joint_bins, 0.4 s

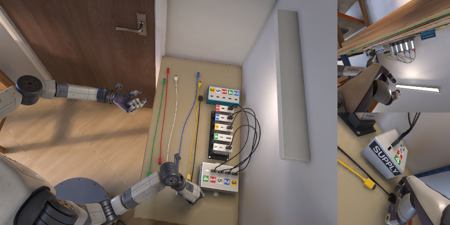R joints 8 6 31 106 -34 -94 25, 375 -540 806, -29 -10 -95, 31 -95 0, 25, tips 16 19 106, 17 75 108, 6 43 74, -10 41 66, -22 39 60. L joints 64 6 -108 48 45 58 -121, 627 -142 963, 35 -57 75, 23 82 52, 10, tips 15 -29 124, 16 -65 125, 6 -44 74, -10 -40 66, -21 -39 59. Torso joints 703. Base. Camera 207 -480 2000, 37 17 -91, 50 -86 4

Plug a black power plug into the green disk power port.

120 138 119 122 138 127 143 68 128 128 128 128 128 128 128 128 128 128 128 128 128 128 128 128 127 128 126 128 128 129 27 128 128 128 128 128 128 128 128 128 128 128 128 128 128 128 128 128 128 128
